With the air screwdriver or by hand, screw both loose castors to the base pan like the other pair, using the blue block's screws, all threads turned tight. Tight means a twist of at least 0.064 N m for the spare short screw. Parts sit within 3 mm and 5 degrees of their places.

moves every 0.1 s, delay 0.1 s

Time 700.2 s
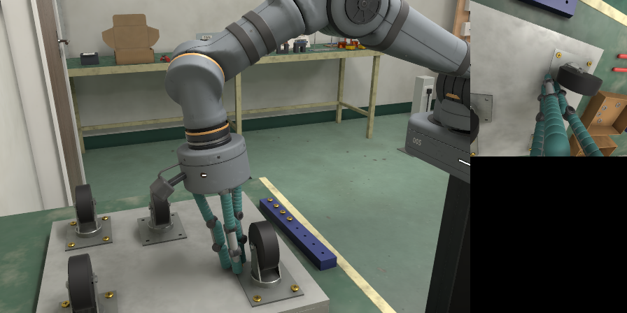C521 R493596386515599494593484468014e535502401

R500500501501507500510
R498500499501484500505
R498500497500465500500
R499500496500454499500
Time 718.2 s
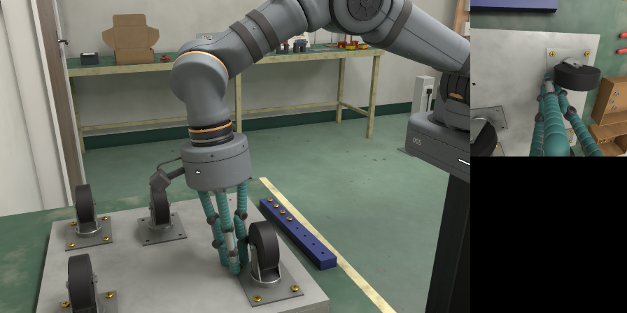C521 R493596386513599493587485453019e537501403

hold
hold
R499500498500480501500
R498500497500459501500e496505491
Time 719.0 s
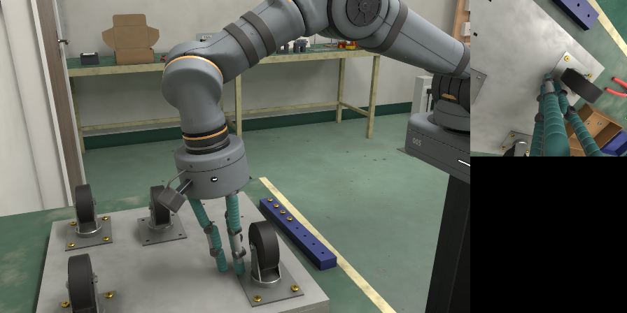C521 R492596384515599503597485518019e534502398

R502500498499473500500
R501501499499491500481
R500501500500500500500
hold
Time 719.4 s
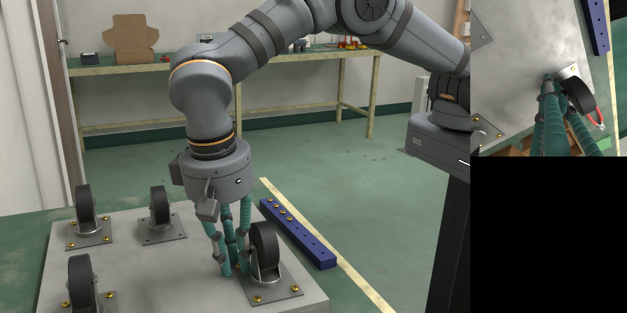C521 R493596384512599508580485558018e535500396

R500500500500502500500
hold
R500500500500502500500
R499500500500505500500
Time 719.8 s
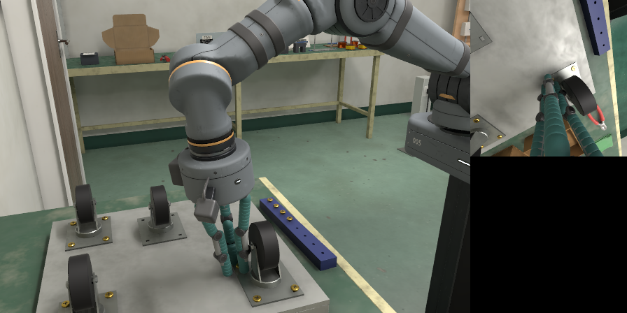C521 R493596384512599508582485556015e535501396

R499500501500521500500
R498500503500538500500
R499500504500546500500
R499500504500548500500
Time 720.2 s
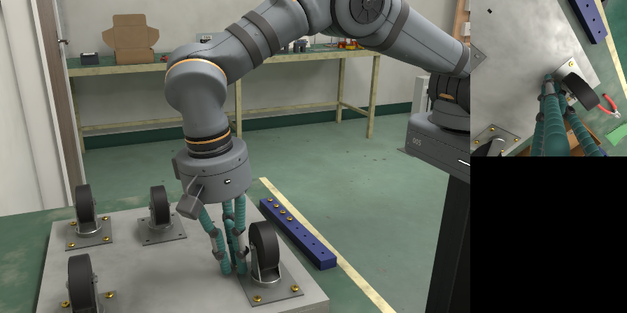C521 R493596384514599505592485537014e534501398

R500500504501547500500
R501500503501544500500e509502506
R500500502501527500500
R500500501501506500510
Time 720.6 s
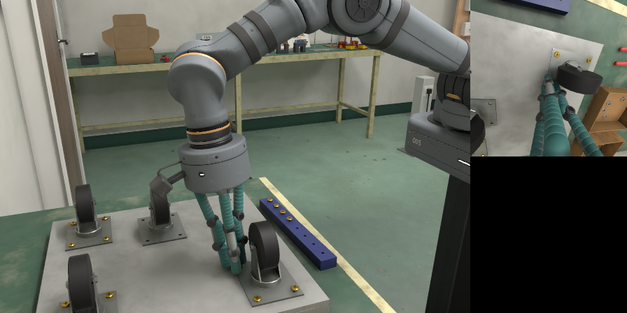C521 R493596386514599493591485461014e537501402

R499500499501484500505
R498499497501466500500
R499500496500455500500
R500500496500449500500
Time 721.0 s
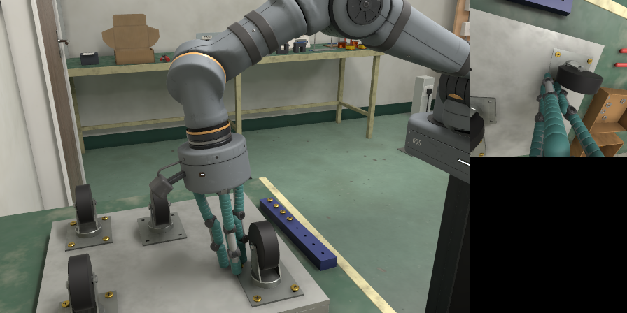C521 R493596386514599495594485470019e536502401

R502500496500448500500
R502500496500452500500
R502500497500470500500
R500500500500490500481
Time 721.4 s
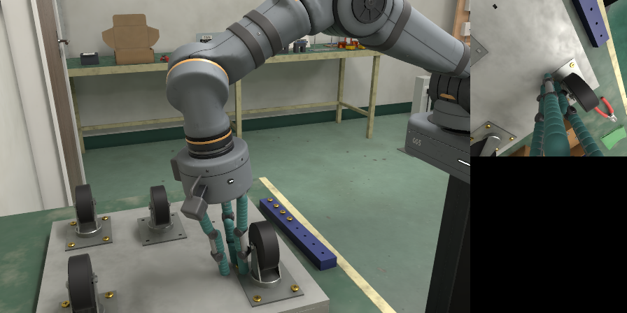C521 R493596384513599508585485550019e535501396

R500501501500500500500
hold
R500501500500502500500
hold
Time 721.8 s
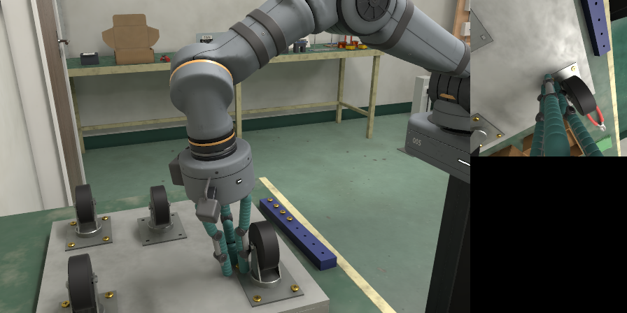C521 R493596384512599509581485557015e536500396

R500501500500502500500
R500501500500506500500
R499501502500522500500
R499501503500538500500
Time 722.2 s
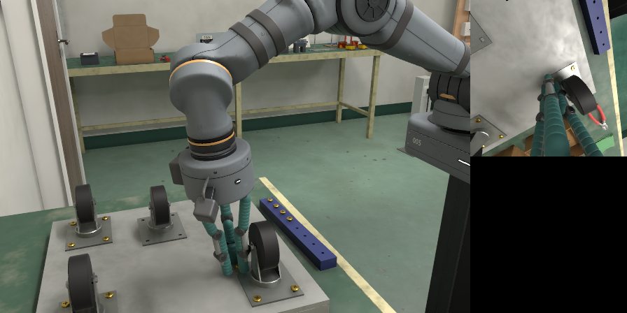C521 R493596384512599509582485555014e535501396

R499501504500546500500
R499501504500548500500
R500501504500548500500
R501501504501544500500e509500507
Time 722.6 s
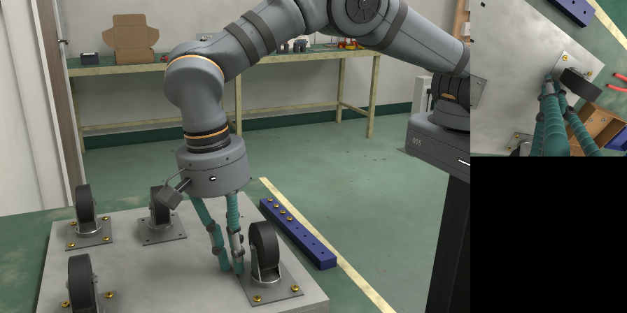C521 R493596385515599498599485494014e535501400

R500500502501527500500e507502503
R500500501501510500510
R500500500501502500505
hold
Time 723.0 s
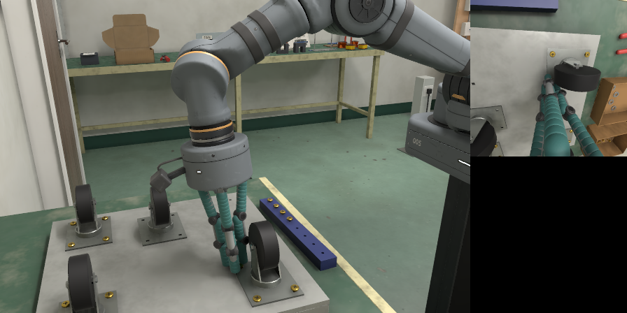C521 R493596386513599492587485453015e537501403

hold
hold
hold
R499500499500479500500
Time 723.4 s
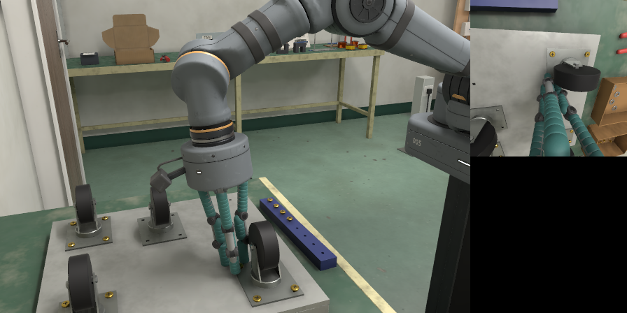C521 R493596386513599493587486453019e537501402

R498500497500458500500
R498501496500451500500
R500500496500452500500
R503500495500451500500
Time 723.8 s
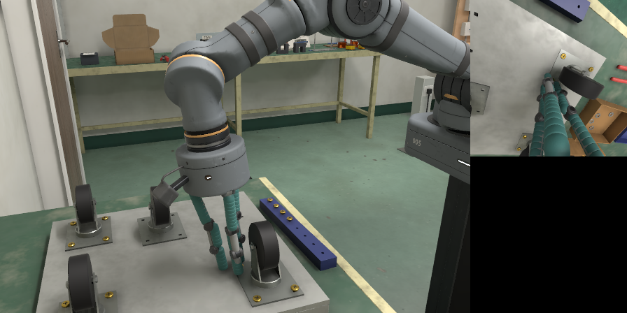C521 R492596385514599500599486500019e535502400

R502500496500455500500
R501500498499473500500
R500501500499491500481
R500501501500500500500
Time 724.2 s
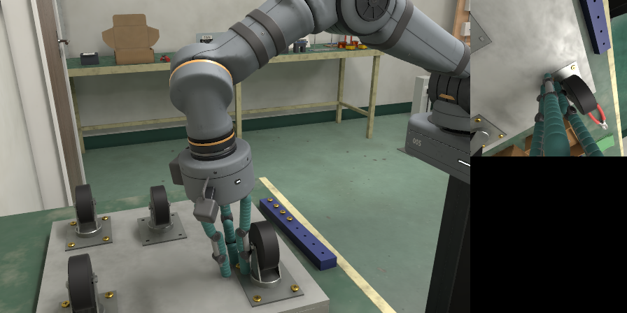C521 R493596383512599508582486555019e536500396

R500500500
R500500500500502500500
hold
R500500500500502500500
